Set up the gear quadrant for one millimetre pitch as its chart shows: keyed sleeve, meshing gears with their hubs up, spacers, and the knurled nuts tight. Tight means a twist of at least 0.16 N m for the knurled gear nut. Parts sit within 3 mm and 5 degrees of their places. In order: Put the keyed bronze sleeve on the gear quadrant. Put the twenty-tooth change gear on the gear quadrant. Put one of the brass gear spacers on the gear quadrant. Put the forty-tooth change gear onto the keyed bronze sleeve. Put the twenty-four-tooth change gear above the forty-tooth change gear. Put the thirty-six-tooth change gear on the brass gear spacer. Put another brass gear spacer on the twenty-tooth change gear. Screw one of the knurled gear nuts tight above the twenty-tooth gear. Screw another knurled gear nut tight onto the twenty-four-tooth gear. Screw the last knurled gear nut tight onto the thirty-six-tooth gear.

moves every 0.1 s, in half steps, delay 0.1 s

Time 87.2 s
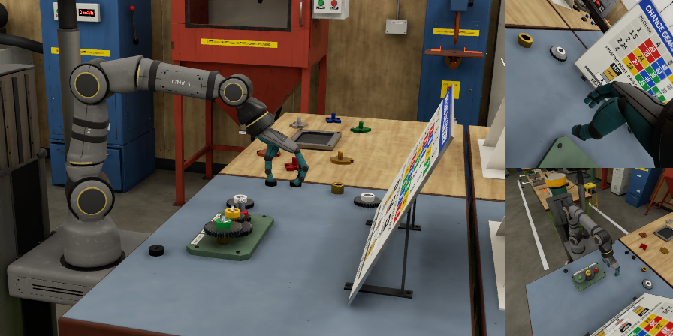C517 R521617613499600500598501479045t512511604i520568605m506569605e416568627

R603512627500478498500
R603512627500480498500
R599512624500482498500
R594516619500484498500
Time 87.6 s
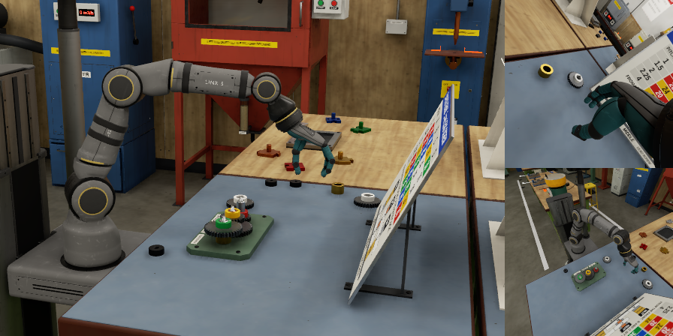C517 R538619633499600499599501490045t512511604i520568605m506569605e431572634

R583520603502486498500
R566528583502490498500e568550537
R548532558e547538529
R530532536500496498500e529526522
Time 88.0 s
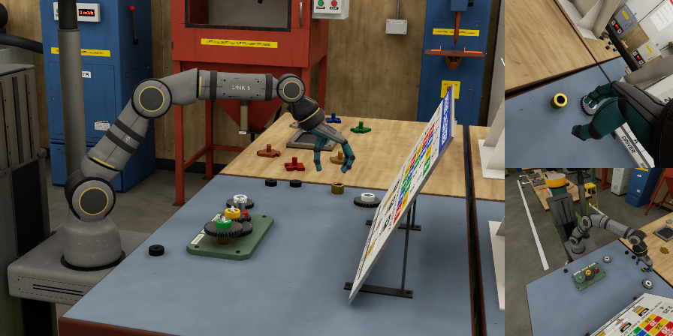C517 R550623649499600500600501497045t512511604i520568605m506569605e446580640

R515528519
R507522507
hold
R500506498
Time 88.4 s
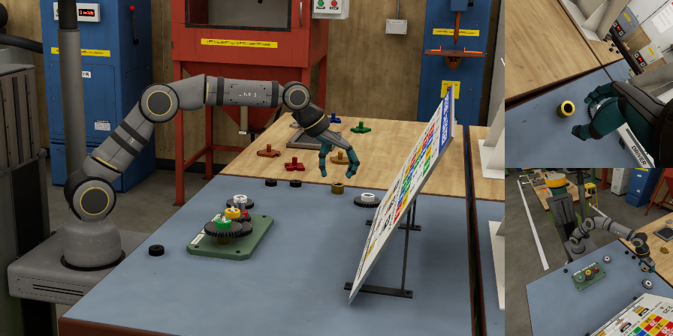C517 R553627653500600500600500498045t512511604i520568605m506569605e449583643

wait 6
R498498498
hold
hold
R502500500
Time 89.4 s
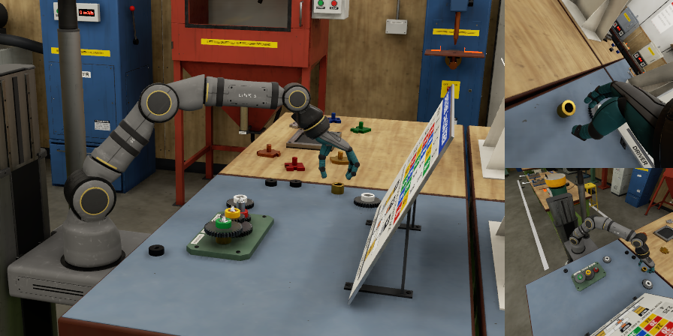C517 R553628653500600500600500498045t512511604i520568605m506569605e449583643

R506506511
R512516523t501502500i500497500m500498500
R513528529t501503500i500498500m500499500
R512538525t501509500i500496500m500496500
